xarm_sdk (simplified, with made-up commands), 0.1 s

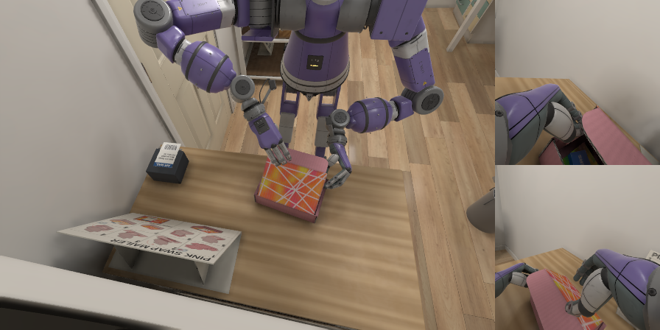R 403 -54 208, 1 40 -92, 89 42 19, 41, tips 15 18 125, 21 74 126, 4 74 126, -13 75 122. L 427 87 98, 76 -51 -40, -56 -83 0, 1, tips 17 -40 123, 22 -56 127, 4 -55 127, -12 -48 121. Base. Camera 830 -5 828, -50 -20 -84, -23 97 -10
right.set_servo_cartesian([403.0, -54.0, 208.4, 168.1, -20.7, 119.7])
right.set_gripper_position(361)
right.move_thumb(15.2, 18.4, 124.8)
right.move_index(21.4, 74.3, 125.7)
right.move_middle(4.5, 74.1, 125.6)
right.move_ring(-12.6, 74.9, 121.6)
left.set_servo_cartesian([426.8, 87.3, 98.4, -179.6, -66.2, -34.4])
left.set_gripper_position(6)
left.move_thumb(16.7, -39.7, 123.4)
left.move_index(21.7, -56.1, 127.2)
left.move_middle(4.1, -54.6, 126.5)
left.move_ring(-11.8, -48.2, 120.8)
base.move(0.0, 0.0, 0.0)

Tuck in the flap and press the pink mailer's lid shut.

right.set_servo_cartesian([407.3, -18.3, 203.2, 168.3, -12.0, 115.6])
right.set_gripper_position(362)
right.move_thumb(15.3, 17.9, 124.8)
right.move_index(20.9, 73.9, 125.5)
right.move_ring(-12.8, 75.2, 121.6)
left.set_servo_cartesian([426.9, 87.1, 97.5, -179.7, -66.1, -34.5])
left.set_gripper_position(4)
left.move_thumb(15.7, -50.6, 119.4)
left.move_index(20.8, -47.3, 124.3)
left.move_middle(4.3, -52.5, 125.5)
left.move_ring(-11.8, -48.1, 120.6)
base.move(0.0, 0.2, 0.0)
